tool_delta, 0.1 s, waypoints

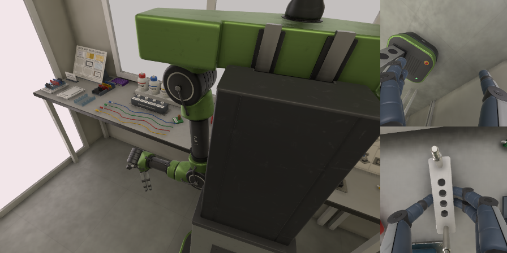R 424 772 1033, 11 97 23, 90 0 -43, 29, tips 0 -24 145, 12 22 146, -12 22 146. L -205 936 697, 14 99 -7, -19 10 98, 126, tips 0 75 145, 12 -74 147, -12 -74 147. Base. Camera 1663, 2 63 78, 100 -4 0

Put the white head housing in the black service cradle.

R505501482500501500484t500526488i500481493m500481493 L499500501
